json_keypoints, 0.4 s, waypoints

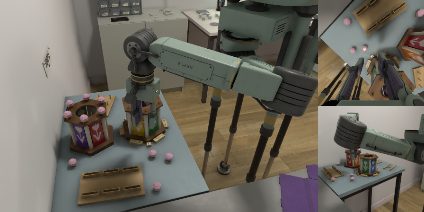R 618 -46 146, 0 -1 -100, 41 -91 1, 38. Base. Camera 959 420 617, -53 -61 -59, -76 66 -1
{"arm": {"points": [618.2, -45.1, 265.9, 606.3, -19.6, 145.7, 630.2, -72.3, 146.1]}, "base": [0.0, 0.0, 0.000]}

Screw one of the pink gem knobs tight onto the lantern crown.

{"arm": {"points": [613.7, -16.9, 202.6, 599.5, 8.4, 82.6, 627.2, -42.4, 82.6]}}
